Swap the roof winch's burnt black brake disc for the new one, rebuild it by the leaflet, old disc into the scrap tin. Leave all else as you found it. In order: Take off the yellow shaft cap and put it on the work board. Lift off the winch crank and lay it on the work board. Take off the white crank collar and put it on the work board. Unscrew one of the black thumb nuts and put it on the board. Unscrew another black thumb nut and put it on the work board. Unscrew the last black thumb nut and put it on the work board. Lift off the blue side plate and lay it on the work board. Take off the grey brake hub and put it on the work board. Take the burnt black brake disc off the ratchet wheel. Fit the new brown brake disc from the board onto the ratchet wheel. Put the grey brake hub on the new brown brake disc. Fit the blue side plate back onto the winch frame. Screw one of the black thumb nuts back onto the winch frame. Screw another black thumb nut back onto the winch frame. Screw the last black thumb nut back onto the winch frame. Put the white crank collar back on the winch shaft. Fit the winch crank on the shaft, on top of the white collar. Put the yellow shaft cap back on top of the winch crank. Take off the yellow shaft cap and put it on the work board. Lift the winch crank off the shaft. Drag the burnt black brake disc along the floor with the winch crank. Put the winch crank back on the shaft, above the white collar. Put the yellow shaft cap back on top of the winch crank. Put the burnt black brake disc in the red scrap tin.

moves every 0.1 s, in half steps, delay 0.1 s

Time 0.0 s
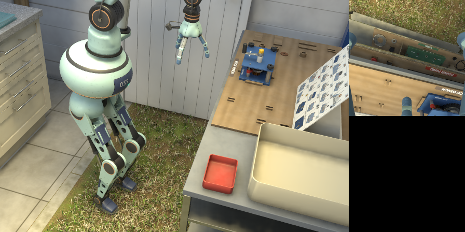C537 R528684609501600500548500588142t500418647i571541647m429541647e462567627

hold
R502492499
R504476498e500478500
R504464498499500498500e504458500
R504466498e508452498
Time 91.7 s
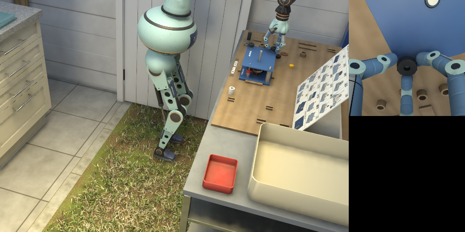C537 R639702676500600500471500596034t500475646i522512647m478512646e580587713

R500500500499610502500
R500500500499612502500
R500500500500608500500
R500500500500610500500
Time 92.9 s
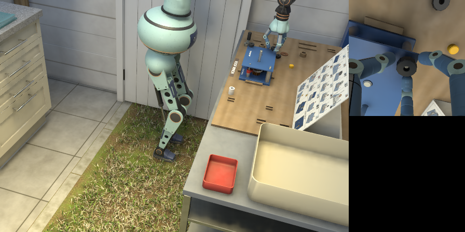C537 R639702676500600500581500441038t500473646i523514647m477514647e580587713

R500500500500612500500
R500500500500610500500
R500500500500612500500
R500500500498610499500
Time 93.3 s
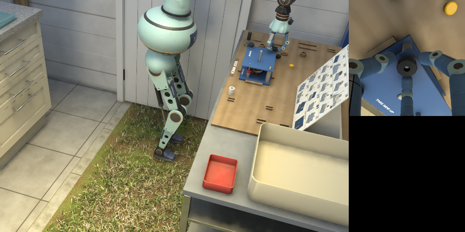C537 R639702676500600500511500401038t500473646i523514647m477514647e580587713

R500500500499612502500
R500500500499610502500
R500500500500610500500
R500500500500610500500
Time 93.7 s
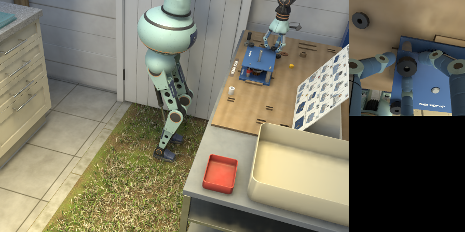C537 R639702676500600500433500425038t500473646i523514647m477514647e580587713

R500500500500610500500
R500500500499610502500
R500500500499610502500
R500500500498602499500
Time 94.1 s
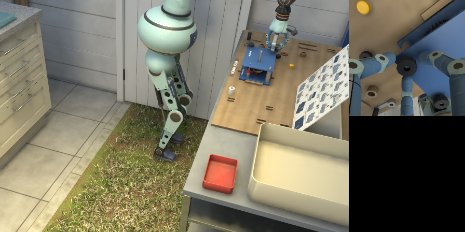C537 R639702676500600500401500489038t500473646i523514647m477514647e580587713

R500500500498566499500
hold
hold
hold
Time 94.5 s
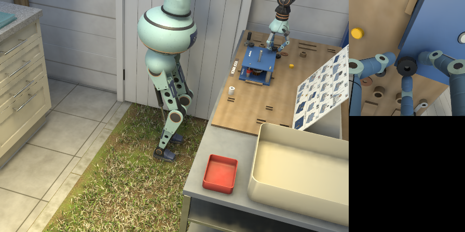C537 R639702676501600499407501537038t500473646i523514647m477514647e580587713

Rt500505500i495497500m504497500
hold
R500500500500498500500t500505500i495497500m505497500
R500500500500494500500t500505500i495497500m505497500
R500500500500486500500t500504500i495497500m505497500
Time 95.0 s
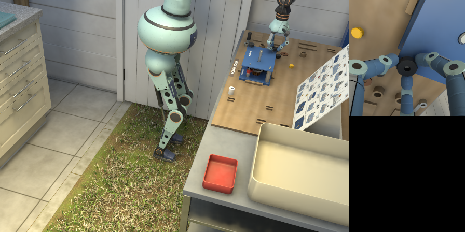C537 R639702676501600499407501536027t500478646i518511647m481511647e580587713

R500500500500472500500t500505500i499499499m501500499
R500500500502438501500t500502499i495497498m505498498
R500500500502406501500t500506497i490493495m511495495
R500500500500394500500t500510495i485490492m516492492
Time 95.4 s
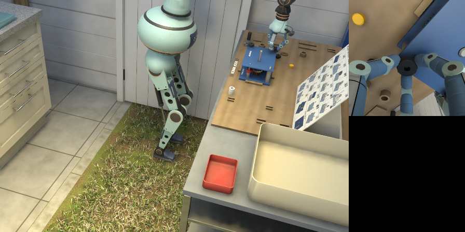C537 R639702676500600500400500502024t500481647i517511647m482510647e580587713

R500500500498390499500
R500500500500390500500
R500500500500390500500
R500500500501390498500
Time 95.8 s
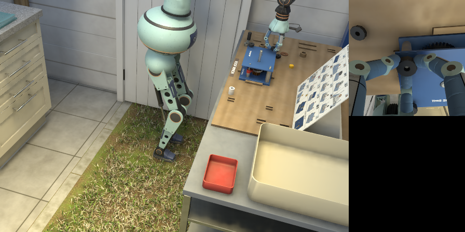C537 R639702676500600499430500428022t500481646i516510647m483509647e580587713

R500498500502390501500
R500498500502390501500
R500500500500390500500
R500500500500390500500
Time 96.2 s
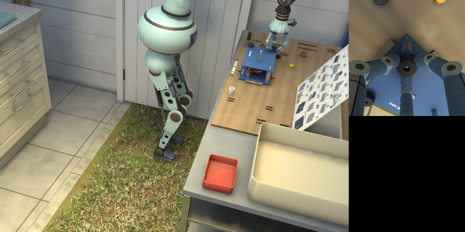C537 R639702676500600500505500400022t500481646i516510647m483509647e580587713

R500498500500390500500
R500500500500390500500
R500500500500390500500
R500498500502388501500t500510495i487490493m515494493
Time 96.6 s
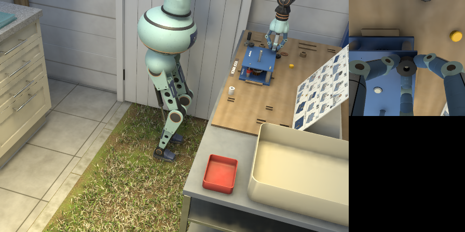C537 R639702676501600499577499436022t500481646i516510647m483509646e580587713

R500498500502388501500
R500500500500392500500
R500498500501390498500
R500498500500388500500
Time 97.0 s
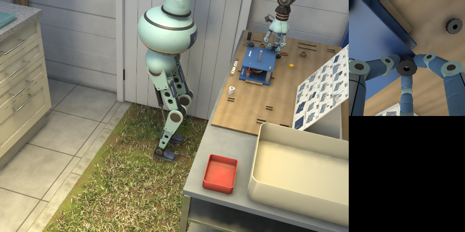C537 R639702676501600500599499513022t500481646i516510647m483509646e580587713

R500500500500388500500
R500498500500390500500
R500498500500390500500
R500498500500388500500
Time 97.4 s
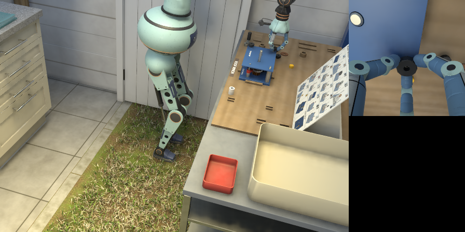C537 R639702676500600500558500582022t500481646i516510647m483510646e580587713

R500498500500390500500
R500500500500392500500
R500498500500390500500
R500498500500390500500
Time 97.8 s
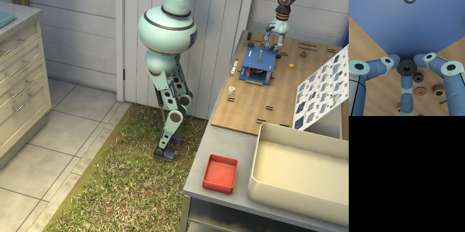C537 R639702676500600500479500598022t500481646i516510647m483510646e580587713

R500498500500398500500
R500498500500436500500
R501500498501478498500
Rt500509497i489491494m512494495
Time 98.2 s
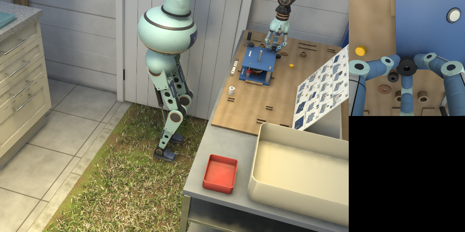C537 R639702676500600500428500569022t500481646i516510647m483510646e580587713

Rt500507497i491492495m509495496
Rt500505498i492494496m508496497
R500500500t500502499i497498499m503499499
R500500500500502500500t500499500i501500500m499500500
R500500500500508500500t500497500i503501500m498502500
R500500500500518500500t500495500i504502500m496502500
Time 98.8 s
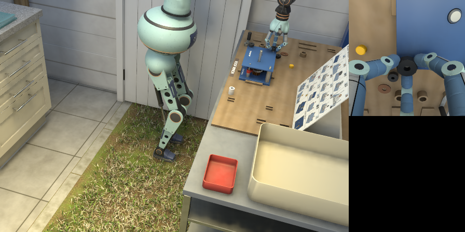C537 R639702676500600500428500570025t500480646i517510647m482510647e580587713

R500500500499550502500t500493500i506503499m495503499
R500500500499584502500t500496500i504503499
R500500500500600500500i502501500m498501500
R500500500500604500500
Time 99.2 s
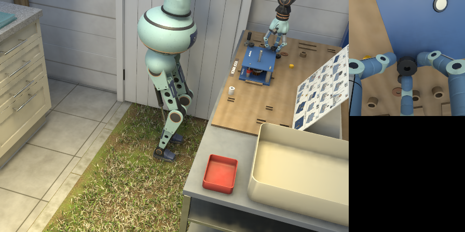C537 R639702676500600500457500591036t500474646i522513647m478513646e580587713

R500500500500604500500
R500500500500602500500
R500500500500604500500
R500500500499604502500
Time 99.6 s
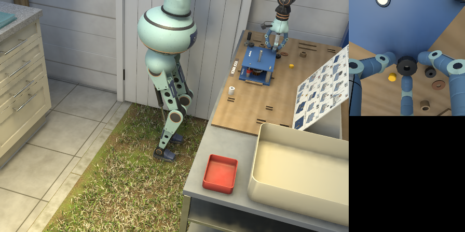C537 R639702676500600500533500594037t500474646i523513647m477513647e580587713

R500500500499604502500
R500500500500602500500
R500500500500604500500
R500500500500604500500
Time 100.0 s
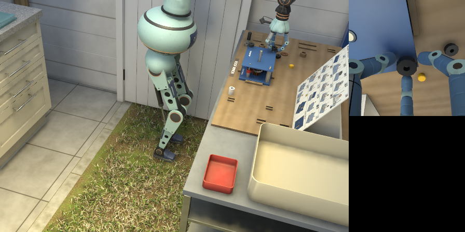C537 R639702676500600500590500543037t500474646i523513647m477513647e580587713

R500500500500604500500
R500500500500604500500
R500500500500604500500
R500500500500602500500
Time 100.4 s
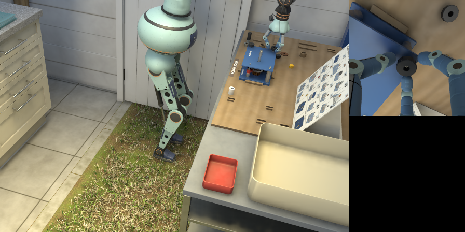C537 R639702676500600500594500467037t500474646i523513647m477513647e580587713

R500500500500602500500
R500500500500604500500
R500500500500604500500
R500500500500604500500
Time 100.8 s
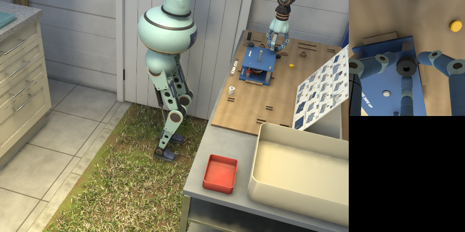C537 R639702676501600500544500410037t500474646i523513647m477513647e580587713

R498500499499602502500
R498500499499604502500
R500500500498602499500
R502500501498604499500
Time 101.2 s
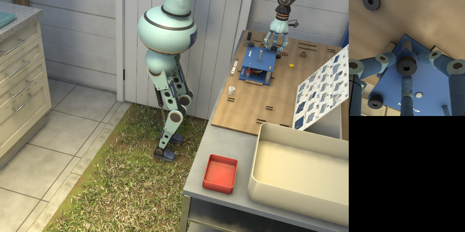C537 R639702675500600500469500405037t500474646i523513647m477513647e580587713

R499500502500604500500
R500500500500604500500
R500500500500604500500
R500500500500604500500
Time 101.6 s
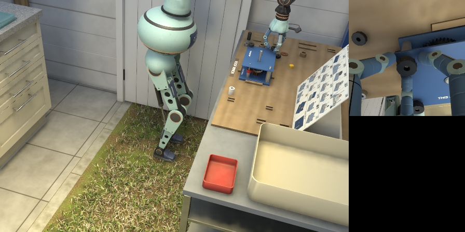C537 R639702676500600500411500455037t500474646i523513647m477513647e580587713

R500500500500602500500
R500500500500596500500
R500500500499562502500
hold
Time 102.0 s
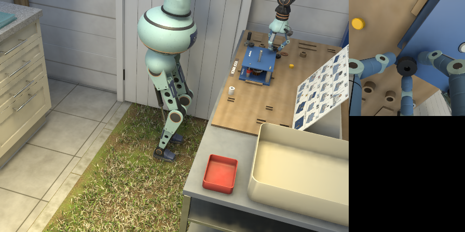C537 R639702676501600500402501520037t500474646i523513647m477513647e580587713

R500500500500502500500
hold
R500500500t500504501i495497500m505497500
hold
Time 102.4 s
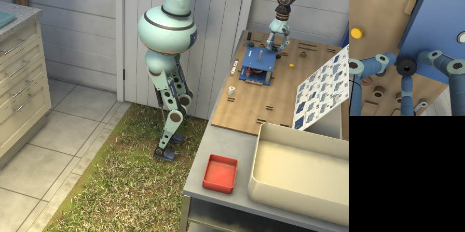C537 R639702676500600500407500538037t500474646i523513647m477513647e580587713

Rt500505500i495497500m505497500
R500500500500498500500t500506500i494497500m505497500
R500500500500494500500t500506500i495497500m505497500
R500500500500484500500t500502499i497499499m502499499
